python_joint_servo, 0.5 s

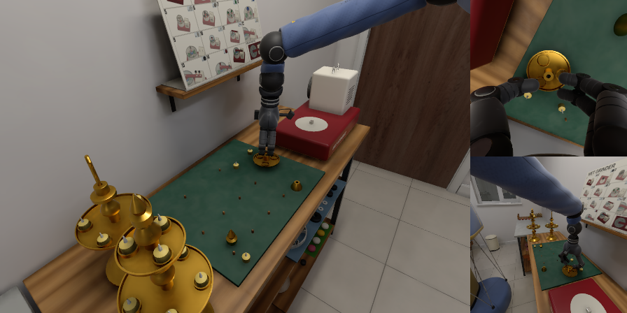R joints 107 57 -126 92 -66 8 8, 780 -532 850, 4 2 -100, -43 90 0, 31, tips 0 -27 159, 15 26 160, -15 26 160. Torso joints 684. Base. Camera 421 185 1373, 47 -67 -57, -84 -55 -5
arm.servo_j([1.868, 0.994, -2.203, 1.601, -1.144, 0.138, 0.144])
arm.gripper.move(0.031)
arm.move_thumb(0.000, -0.027, 0.159)
arm.move_index(0.015, 0.026, 0.160)
arm.move_middle(-0.015, 0.026, 0.160)
torso.move(0.684)
base.move(0.000, 0.000, 0.000)

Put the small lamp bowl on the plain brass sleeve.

arm.servo_j([1.855, 0.992, -2.203, 1.595, -1.135, 0.133, 0.140])
arm.move_middle(-0.015, 0.026, 0.161)
base.move(0.000, 0.000, -0.001)
